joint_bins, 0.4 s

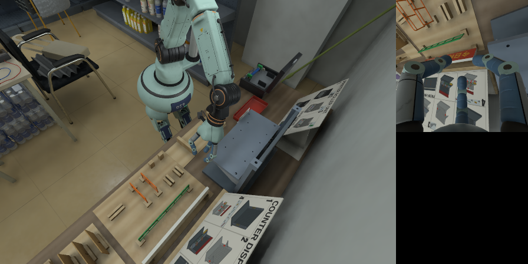R joints 15 17 105 -26 43 -42, 460 -208 235, 9 -36 -93, 72 67 -19, 40, tips 0 -28 147, 25 14 146, -24 14 147. Torso joints 276. Base. Camera 703 -486 898, -41 41 -82, 65 76 5

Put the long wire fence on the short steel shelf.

164 148 100 147 116 41 72 128 128 128 128 128 128 128 128 128 128 128 128 128
